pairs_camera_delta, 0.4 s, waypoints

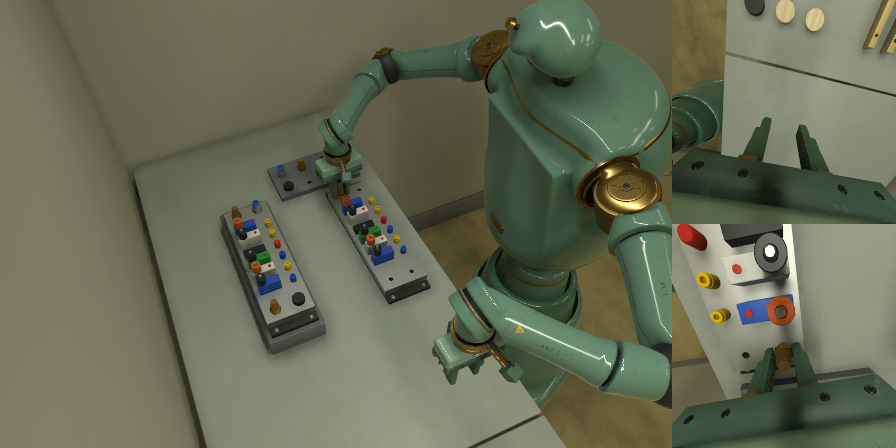R 12 -85 1501, 5 66 75, -89 37 -26, 24. L 224 262 1001, 5 66 75, -92 33 -22, 36. Camera 1920, -5 -66 -75

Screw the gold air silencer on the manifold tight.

R: position x=+1 y=+0 z=+0 rotation rx=+0.4 ry=+4.7 rz=+5.5 grip=-4 | L: position x=+0 y=+0 z=+0
